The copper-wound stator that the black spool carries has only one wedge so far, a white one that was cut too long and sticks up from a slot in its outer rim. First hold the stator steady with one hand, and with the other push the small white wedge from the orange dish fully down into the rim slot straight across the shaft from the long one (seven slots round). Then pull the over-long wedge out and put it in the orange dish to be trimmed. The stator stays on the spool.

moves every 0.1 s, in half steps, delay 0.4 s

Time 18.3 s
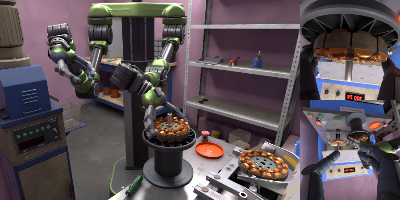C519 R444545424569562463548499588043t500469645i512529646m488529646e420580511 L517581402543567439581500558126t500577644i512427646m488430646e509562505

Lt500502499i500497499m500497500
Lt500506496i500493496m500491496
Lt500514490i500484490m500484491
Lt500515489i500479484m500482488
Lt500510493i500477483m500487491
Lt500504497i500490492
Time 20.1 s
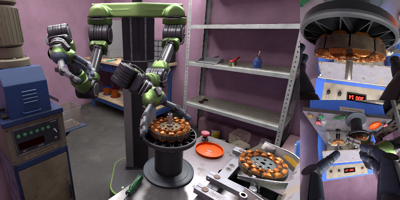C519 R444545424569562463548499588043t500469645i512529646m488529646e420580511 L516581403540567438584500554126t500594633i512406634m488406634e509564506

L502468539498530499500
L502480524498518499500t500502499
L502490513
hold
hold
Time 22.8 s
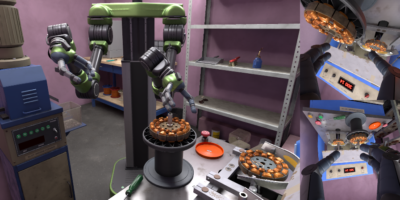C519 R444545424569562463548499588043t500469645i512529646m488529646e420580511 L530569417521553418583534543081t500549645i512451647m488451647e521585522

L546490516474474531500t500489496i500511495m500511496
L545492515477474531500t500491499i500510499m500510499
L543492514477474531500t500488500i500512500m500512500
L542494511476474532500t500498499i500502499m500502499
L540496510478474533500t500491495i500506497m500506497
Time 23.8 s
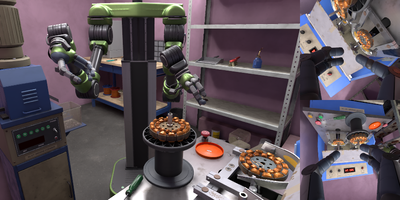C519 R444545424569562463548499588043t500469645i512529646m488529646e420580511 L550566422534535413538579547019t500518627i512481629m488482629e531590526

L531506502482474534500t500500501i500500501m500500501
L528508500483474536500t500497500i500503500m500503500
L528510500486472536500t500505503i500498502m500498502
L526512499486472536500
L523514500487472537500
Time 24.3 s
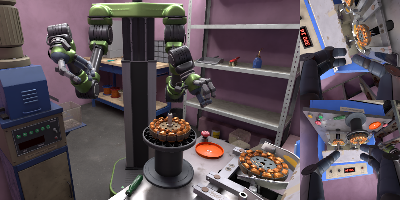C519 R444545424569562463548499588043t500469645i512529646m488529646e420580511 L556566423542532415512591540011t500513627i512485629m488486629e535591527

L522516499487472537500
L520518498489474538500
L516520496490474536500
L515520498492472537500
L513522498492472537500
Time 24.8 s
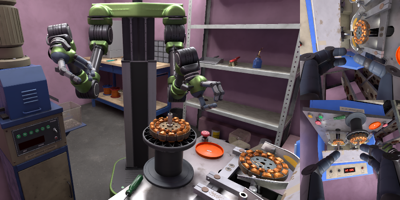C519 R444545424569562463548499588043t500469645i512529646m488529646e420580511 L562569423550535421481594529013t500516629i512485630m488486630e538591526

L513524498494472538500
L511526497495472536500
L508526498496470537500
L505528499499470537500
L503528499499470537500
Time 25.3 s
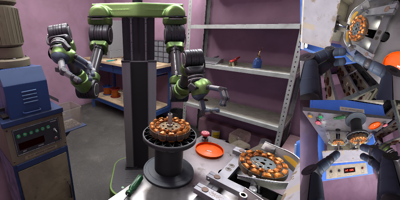C519 R444545424569562463548499588043t500469645i512529646m488529646e420580511 L566573422554544428452586516014t500516629i512485630m488486630e541590525

L503528499499472537500
L502530501499470537500
L499530502502470536500
L496530502502470536500
L495530504503470537500
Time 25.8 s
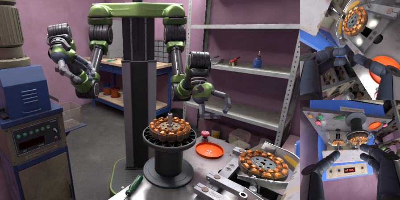C519 R444545424569562463548499588043t500469645i512529646m488529646e420580511 L568580421555558440427568499014t500516629i512485630m488486630e543588523

L493530503504470535500
L492530505504468535500
L490530505506468534500
L489530507506468534500
L489530507506468534500
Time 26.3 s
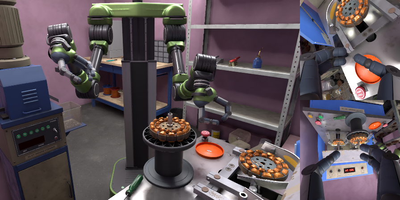C519 R444545424569562463548499588043t500469645i512529646m488529646e420580511 L567587422550573453414547482014t500516629i512485630m488486630e545587522

L488530509507468532500
L488528509508466533500
L487528511509466531500
L485528510509466531500
L484528511508464530500
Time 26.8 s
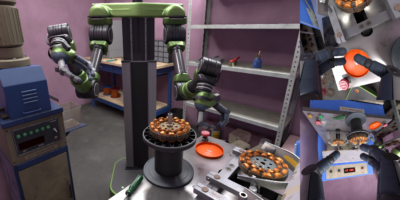C519 R444545424569562463548499588043t500469645i512529646m488529646e420580511 L565594423539586467411526463014t500516629i512485630m488486630e547586521

L486528512509464528500
L485528514509464528500
L486530515510462527500
L488530516511462525500
L488530516509460524500
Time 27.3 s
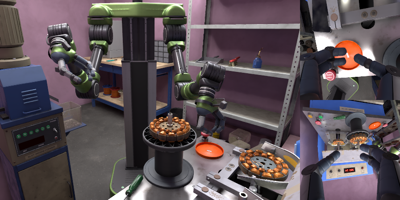C519 R444545424569562463548499588043t500469645i512529646m488529646e420580511 L561601425525595481419510442014t500516629i512485630m488486630e548586521

L490530517508460521500
L492532521508458519500
L496534523507456516500
L499536525506456513500
L503534525504458512500
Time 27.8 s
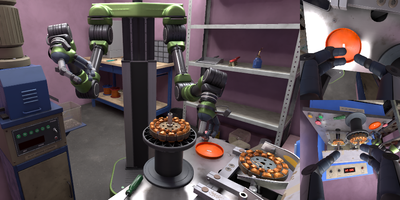C519 R444545424569562463548499588043t500469645i512529646m488529646e420580511 L558607428511599493437501422014t500516629i512485630m488486630e549587523

L502524520503470507500
hold
L500502504500494500500
L501500503500498500500
hold
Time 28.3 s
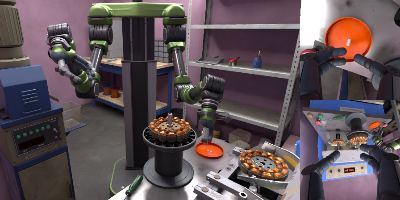C519 R444545424569562463548499588043t500469645i512529646m488529646e420580511 L558615432501600500464500407014t500516629i512485630m488486630e548591527

hold
L501510503
L502520501
L503530502
L503530502
L502520501
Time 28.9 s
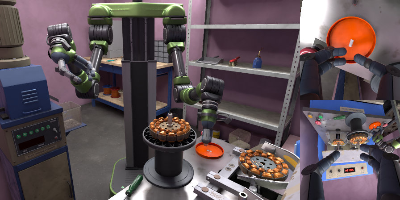C519 R444545424569562463548499588043t500469645i512529646m488529646e420580511 L558616433500600500469500405014t500516629i512485630m488486630e548592529

hold
hold
hold
hold
hold
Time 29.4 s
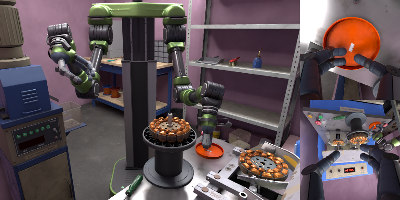C519 R444545424569562463548499588043t500469645i512529646m488529646e420580511 L558621433500600500468500405014t500516629i512485630m488486630e548593530

hold
L500498500
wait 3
L501502503
L501504503
L501508503
L502508501
L501508503
L499508502
hold
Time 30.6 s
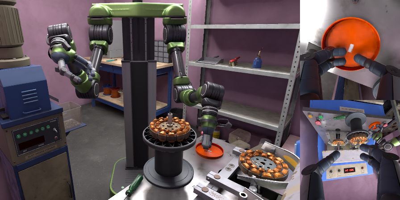C519 R444545424569562463548499588043t500469645i512529646m488529646e420580511 L558622433500600500468500405014t500516629i512485630m488486630e548593530

hold
Lt500500501
hold
Lm500499500
hold
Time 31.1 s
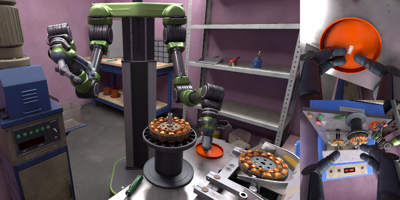C519 R444545424569562463548499588043t500469645i512529646m488529646e420580511 L558623432500600500469500405014t500516629i512485630m488486630e548593530

Lt500496501i500505501m500504501
Li500505500m500505500
Lt500496501i500505500m500505500
Lt500496501i500506500m500505500
Lt500496500i500505500m500505500
Lt500495500i500505500m500505500
Lt500499500i500501499m500501499
Lt500498499i500503498m500501499
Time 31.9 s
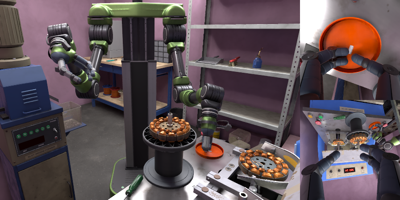C519 R444545424569562463548499588043t500469645i512529646m488529646e420580511 L558623432500600500468500405005t500512629i512489631m488489631e548593531

Lt500498498
Li500504498m500502499
hold
hold
L501502503
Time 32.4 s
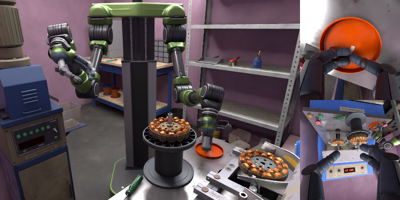C519 R444545424569562463548499588043t500469645i512529646m488529646e420580511 L558624433500600500468500405000t500508629i512492631m488494630e548593531

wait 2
L501496503
L501488503
L501480503
L501476503
L501474503
L499476502
L499482502
hold
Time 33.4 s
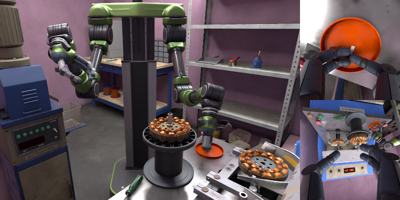C519 R444545424569562463548499588043t500469645i512529646m488529646e420580511 L558622433500600500468500405000t500508628i512493631m488496629e548593530

hold
hold
R536508494501504498500t500503500i500496500m500496500 L501468503
R574518486505508496500t500504500i500495500m500495500 L499442502498502499500
R606528479508512495500t500501500i500499500m500499500 L497432498491510495500
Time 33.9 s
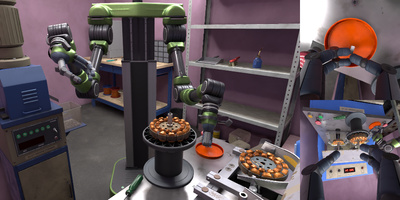C519 R444544424569562463548499588043t500469645i512529646m488529646e420580511 L558618433500600500469500405000t500508628i512493631m488496629e548592529

R614530477509516496500t500506499i500496499m500496499 L494444494484522488500
R616530478508518495500t500502500i500499500m500499500 L491456492480530483500
R613530479507520497500t500504499i500496499m500496499 L489462491476534481500
R612532481504522498500t500499501i500501501m500501501 L488466493476534478500
R612532481504522498500t500504500i500497500m500497500 L491468492476534478500
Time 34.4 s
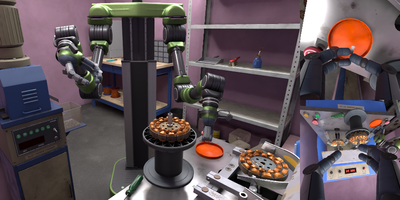C519 R453547422569561462551497586037t500472645i512526646m488526646e425580511 L558612432501600499467499406000t500508628i512493631m488496629e548591528

R614532482501524498500t500499501i500501501m500501501 L492472493477534477500
R615532480497524501500 L493474491477534477500
R615530480495526504500 L493476491475532476500
R616530481492526505500i500501500m500501500 L493478491476532474500
R615526483490528508500 L493478491476530474500t500498500i500505497
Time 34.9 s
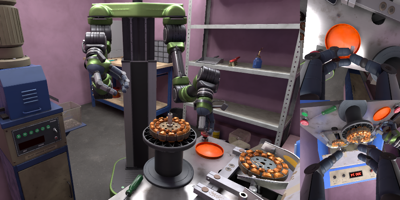C519 R477554417565562455562491578032t500475645i512524646m488524646e441581513 L557604430512597481446491417000t500508628i512493631m488496629e547593530

R610526484489526510500 L495480492477530472500
R583524482490520508500 L496482491475530471500
R552528482 L496482491476528469500
R527528479 L495484492476528469500t500496498
R515528479 L493482491477526468500
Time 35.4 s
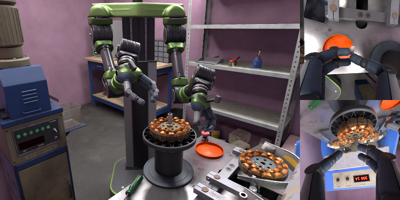C519 R501561412554562443576495565033t500475646i512525647m488525647e456579517 L556599427522589461426489434000t500508629i512493631m488496629e545595534

R513528478 L495484492477526468500t500496497i500502499
R515528479 L498484492476526467500
R515528479 L498486492477526465500
R514526480 L497488493477524465500
R508518486 L495486492477522465500
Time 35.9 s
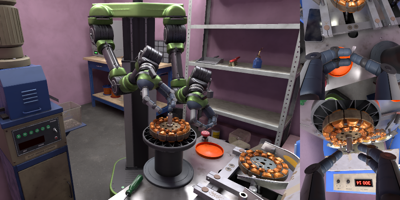C519 R513566408546561436581500558033t500475646i512525647m488525647e464576517 L556595425529577443413496450000t500509630i512494630m488496629e544598539

R503510495 L496486495478522463500
L496484495478522463500
L495484497478522463500
L495486497480520463500
L495486497479518462500
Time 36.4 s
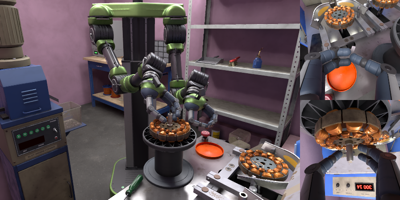C519 R517573402546561436581500559033t500475646i512525647m488525647e465574516 L556592422534556424406513468000t500508629i512493630m488496629e543601545

L494486499479518462500
L492486498479518462500
L491484499480518460500
L490484501480518460500
L490484501480516460500
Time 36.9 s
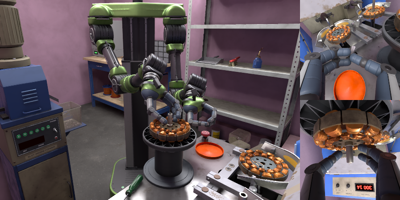C519 R517573402546561436581500559033t500475646i512525647m488525647e465575516 L555589420534534412409535478000t500508629i512493630m488496629e542603550

L489484503481516461500
L489486503482516459500
L488486504482516459500
L488484504481514458500
L485484505481514458500t500496497i500503500
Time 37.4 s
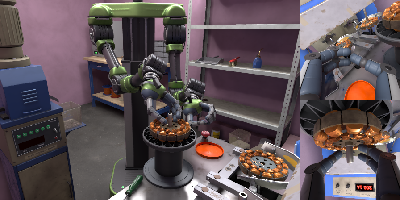C519 R517573402546561436581500559033t500475646i512525647m488525647e465575516 L553585420528511405419556483000t500508629i512493630m488496629e541604554

L485484505481514458500
L484486507482512459500
L484486507483512457500
L483486506483512457500t500498499i500505497
L481486508482512456500
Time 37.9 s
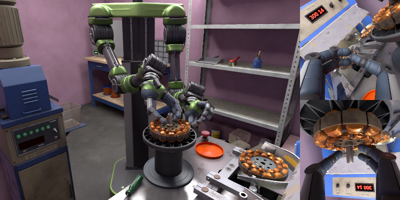C519 R517573402546561436581500559033t500475646i512525647m488525647e465574516 L551582420518491402437576482000t500508629i512493631m488496629e541605557

L481486508482512456500
L481486508482510456500
L481486508483510457500
L480488509485510456500
L480488509485508456500
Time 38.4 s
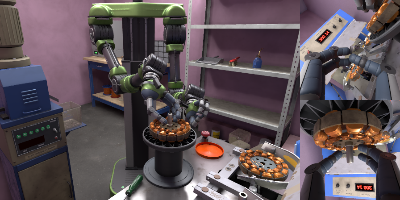C519 R517573402546561436581500559033t500475646i512525647m488525647e465574516 L548579421503476403461589476000t500507628i512492632m488496629e541606560

L480490507485508456500
L480488507485508456500t500498500i500506496
L480490507485508456500
L481490508485508456500
L483492506485508456500
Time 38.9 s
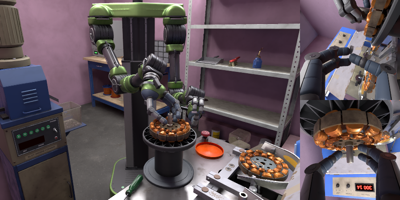C519 R517573402546561436581500559033t500475646i512525647m488525647e465574516 L544576422487466407488594467000t500507628i512492632m488496629e541606561

L483490506485506459500
L488492504490504471500
hold
hold
hold
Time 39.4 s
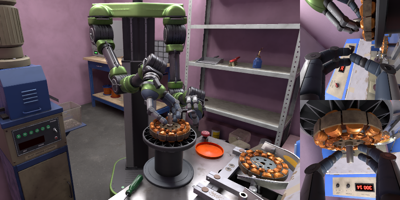C519 R517573402546561436581500559033t500475646i512525647m488525647e465574516 L540575423471463412513590458000t500508630i512493631m488496629e541606561

hold
Lt500496497i500504498
hold
R496496500 L496498502
hold
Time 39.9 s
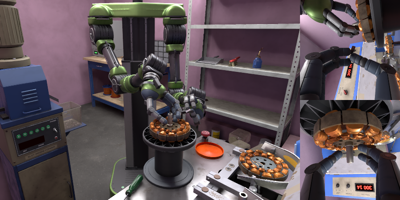C519 R517573402546561436581500559033t500475646i512525647m488525647e465574516 L538574424463463415526584452000t500508630i512493631m488496629e541606561

hold
R496498502 L496498502
hold
hold
L493496503495502485500
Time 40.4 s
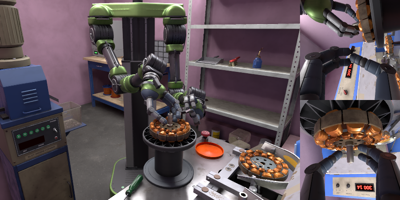C519 R517573402546561436581500559033t500475646i512525647m488525647e465574516 L538574424463463415526584452000t500508630i512493631m488496629e541606561

L489494503491504469500
L486492503487504460500
L486490503485504456500
L486492503486502454500
L489490503486502454500
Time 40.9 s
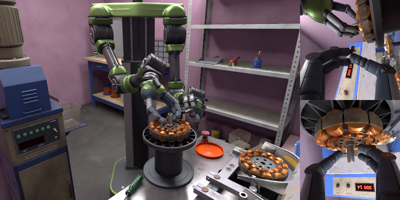C519 R517573402546561436581500559033t500475646i512525647m488525647e465574516 L538574424463463415527583452000t500508630i512493631m488496629e541606561

L490490501486502454500
L491490499486502454500
L492490498486502454500
L494490499486500454500
L497488498486500454500
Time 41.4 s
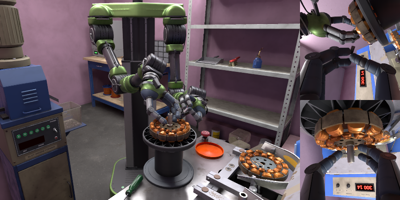C519 R517573402546561436581500559033t500475646i512525647m488525647e465574516 L535573424450469419549566444000t500508630i512493631m488496629e541606560

L498486496487498455500
R498498503 L500484496486498457500
L499486495485498459500
L495494490487498471500
L488504486
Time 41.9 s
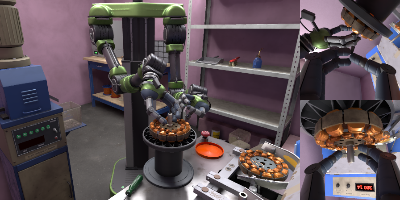C519 R517573402546561436581500559033t500475646i512525647m488525647e465574516 L534571423440479423567540437000t500508630i512493631m488496629e542605558

L482512483494500499500
L479514480493500503500i500504499
L479514480492500505500
L481514481494500506500
L486510489
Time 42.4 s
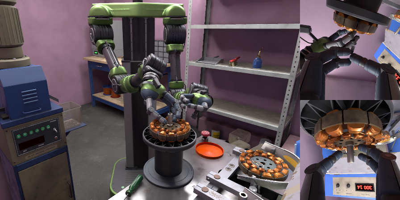C519 R517573402546561436581500559033t500475646i512525647m488525647e465574516 L534570422437488423575518436000t500508630i512493631m488496629e542605555

hold
hold
hold
Rt500504500i500495500m500495500 Li500505496
Rt500505500
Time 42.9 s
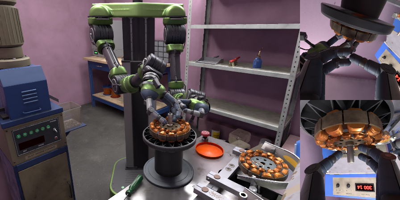C519 R517573402546561436581500559033t500475646i512525647m488525647e465574516 L530573417437483424574516435000t500507629i512492632m488496629e541604553

Rt500505500i500495500m500495500
Rt500505500i500495500m500495500 L497498501498500499500
Rt500505500i500495500m500495500
Rt500505500i500495500m500495500
Rt500505500i500495500m500495500
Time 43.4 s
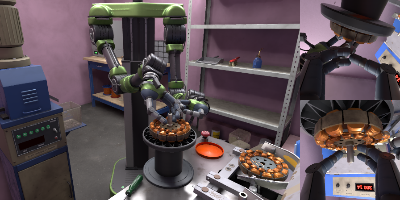C519 R517573402546561436581500559027t500477646i512522647m488522647e465574516 L529573417437483424574517435000t500507629i512492632m488496629e541604553

Rt500505500i500495500m500495500
Rt500505500i500494500m500494500
Rt500500499i500499500m500494500
Ri500500499m500494500
Rt500503499i500496498m500499499
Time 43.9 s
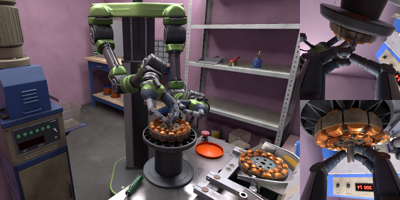C519 R517573402546561436581500559015t500484646i512516647m488516647e465574516 L529573417437482424574516435000t500507629i512492632m488496629e541604553

Rt500507498i500493498m500498498
Rt500510497i500491497m500496497
Rt500508497i500493498m500496498
Rt500507498
hold
hold
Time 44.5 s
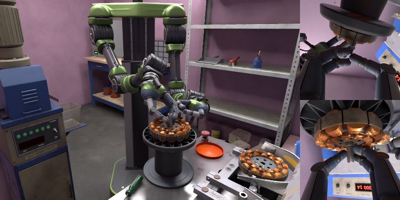C519 R517573402546561436581500559008t500487645i512514647m488510647e465574516 L529573416437482424574516435000t500507629i512492632m488496629e541604553

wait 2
L497498501
L497500498499498502500
L493502496496498502500
L493502496
L493504496496500502500t500498499i500506496
L493502496
L493504496
L492504498499500502500
L494502499
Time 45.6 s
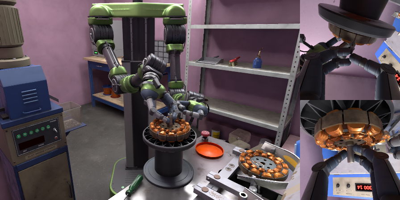C519 R517573402546561436581500558007t500487646i512514647m488510646e465574516 L529574416438481424575516435000t500507629i512492632m488496629e541604553

hold
hold
hold
L496498502499496502500
L496498502497494505500
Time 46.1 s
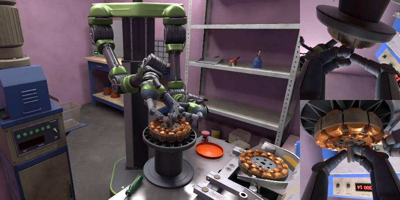C519 R517573402546561436581500558007t500487646i512514647m488510646e465574516 L528575414438479424574516435000t500508630i512493630m488496629e541604552

L496500502495492509500
L497500501495494509500t500496498i500504499
hold
L496498500
hold
